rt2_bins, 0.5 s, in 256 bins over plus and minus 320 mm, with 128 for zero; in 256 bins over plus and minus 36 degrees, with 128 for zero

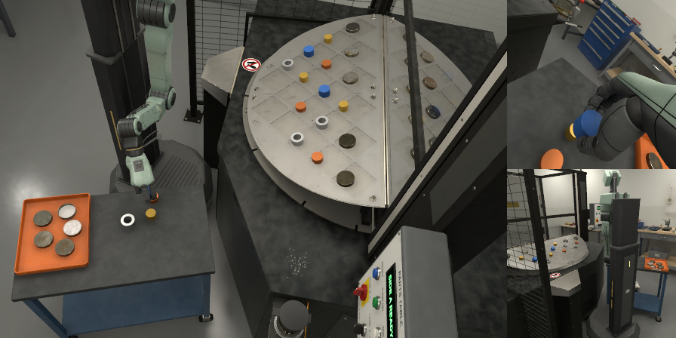R 248 -424 855, 6 -4 -100, 64 -77 7, 41, tips 19 25 148, 31 85 150, 8 86 150, -13 51 67. Base. Camera 842 -1142 2292, -15 56 -81, 92 39 9

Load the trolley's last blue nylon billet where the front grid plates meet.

0 169 152 135 124 124 164 196 128 128 128 128 128 128 128 128 128 128 128 128 128 128 128
